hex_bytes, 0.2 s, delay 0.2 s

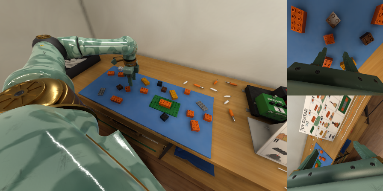R 457 165 -171, 34 74 58, 27 51 -82, 110. L -70 394 461, 0 100 0, 25 0 97, 51. Base. Head 47 49. Camera 463, 0 76 66, 100 0 0

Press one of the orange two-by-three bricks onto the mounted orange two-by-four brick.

8008008008008008000009E9A018047FB80E7608A6800800800800800
